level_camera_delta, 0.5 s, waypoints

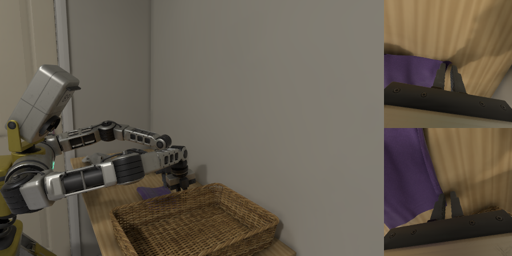R -18 514 974, 12 99 6, 89 -13 43, 13. L -96 515 1130, 11 99 6, 89 -12 43, 13. Base. Camera 532, 1 21 98, 100 -4 0

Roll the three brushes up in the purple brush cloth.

R517493509500500500500 L516492508502500494500 B500500500
